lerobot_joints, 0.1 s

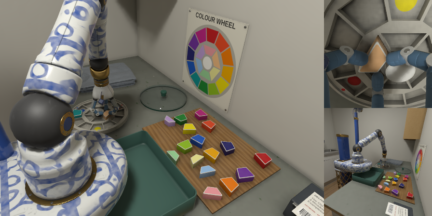R joints -47 48 16 104 -24 31 -49, 295 396 33, 0 0 -100, -61 79 0, 28, tips 0 -23 133, 19 10 133, -19 10 133. Torso joints 584. Base. Camera 71 -413 614, 45 69 -56, 85 -53 3
{"j1.pos": -46.8, "j2.pos": 47.9, "j3.pos": 16.2, "j4.pos": 104.1, "j5.pos": -23.7, "j6.pos": 31.2, "j7.pos": -49.0, "grip.pos": 20, "thumb_x.pos": 0.0, "thumb_y.pos": -23.4, "thumb_z.pos": 132.9, "index_x.pos": 18.8, "index_y.pos": 10.0, "index_z.pos": 132.8, "middle_x.pos": -19.2, "middle_y.pos": 10.5, "middle_z.pos": 132.6, "t1.pos": 583.8, "forward.pos": 0.0, "left.pos": 0.0, "turn_left.pos": 0.0}

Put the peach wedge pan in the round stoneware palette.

{"j1.pos": -46.7, "j2.pos": 47.6, "j3.pos": 16.3, "j4.pos": 104.2, "j5.pos": -23.7, "j6.pos": 31.3, "j7.pos": -49.1, "grip.pos": 20, "thumb_x.pos": 0.0, "thumb_y.pos": -24.4, "thumb_z.pos": 132.9, "index_x.pos": 19.8, "index_y.pos": 10.0, "index_z.pos": 132.8, "middle_x.pos": -20.2, "middle_y.pos": 10.5, "middle_z.pos": 132.6, "t1.pos": 583.9, "forward.pos": 0.0, "left.pos": 0.2, "turn_left.pos": 0.0}
